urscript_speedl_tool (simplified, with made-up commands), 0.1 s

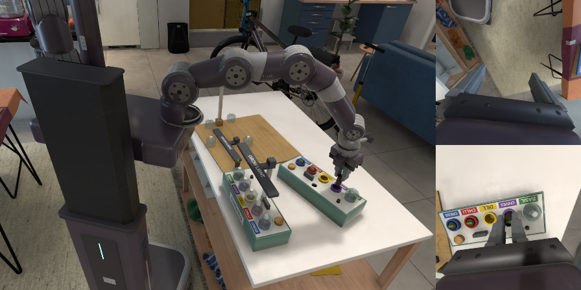R 482 668 788, 20 97 14, 58 0 -82, 17. L -656 508 1197, 0 100 0, -98 0 22, 94. Base. Camera 803, 4 58 81, 100 -6 0

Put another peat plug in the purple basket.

right: speedl(in_tool([-0.008, 0.003, 0.025, 0.00, 0.00, 0.00]), a=5)
right: rq_move(208)
left: speedl(in_tool([0.000, 0.000, 0.000, 0.00, 0.00, 0.00]), a=5)
left: rq_move(0)
set_base([0.000, 0.000, 0.00])
